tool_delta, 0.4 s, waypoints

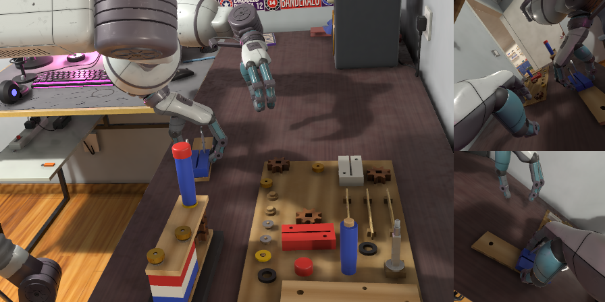R -126 600 1156, 0 100 -1, 100 0 -7, 44, tips 22 26 153, 34 90 154, 9 91 154. L 34 535 1277, 9 90 -42, -17 43 89, 60, tips 21 -18 154, 30 -99 155, 6 -99 154. Base. Camera 634, -4 46 89, 100 10 0

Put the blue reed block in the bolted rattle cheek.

R500500501500500500501t500499500i500501500m500501500 L500500500500500500499t500500500i500500500m500500500 B500500500
